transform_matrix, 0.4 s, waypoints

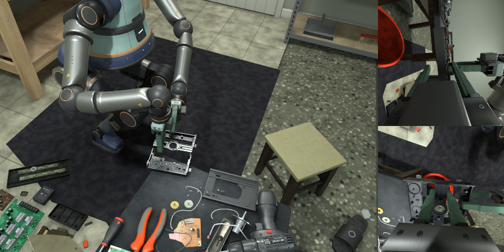R 434 -394 34, 1 1 -100, -20 98 0, 30. L 441 -316 9, 31 -94 -15, 3 -15 99, 56. Camera 766 -1006 865, -24 64 -73, 92 39 4
right matrix: -0.980 -0.199 0.006 0.434 -0.199 0.980 0.006 -0.394 -0.007 0.005 -1.000 0.034; gripper: 0.030
left matrix: 0.949 0.032 0.314 0.441 0.315 -0.148 -0.937 -0.316 0.016 0.989 -0.150 0.009; gripper: 0.056

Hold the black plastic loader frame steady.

right matrix: -0.980 -0.200 0.007 0.435 -0.199 0.980 0.011 -0.394 -0.009 0.009 -1.000 0.034; gripper: 0.001
left matrix: 0.951 0.031 0.308 0.441 0.310 -0.150 -0.939 -0.316 0.017 0.988 -0.152 0.014; gripper: 0.013
